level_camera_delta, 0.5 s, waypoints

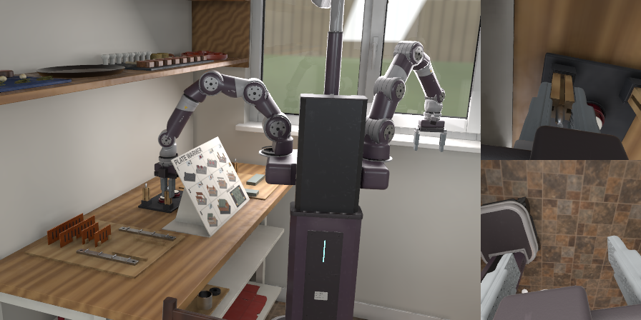R 807 482 2063, 0 100 0, 100 0 -10, 94. L -271 644 1873, 0 100 0, -93 0 37, 21. Base. Camera 717, 1 26 97, 100 -2 0

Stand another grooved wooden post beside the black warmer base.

R499500500500500500500 L500496500500500500511 B500500500
